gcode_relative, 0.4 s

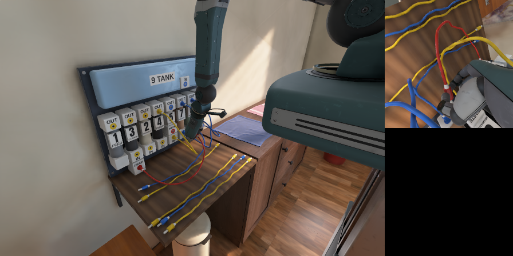R 515 -29 156, 42 -59 -69, 12 79 -60, 1, tips 21 36 107, 18 58 108, 7 45 62. Camera 13 476 550, 64 -62 -45, -70 -71 -2

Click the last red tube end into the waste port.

G91 G1 X62.4 Y17.1 Z-16.3 A-2.0 B1.6 C6.7 S0.0
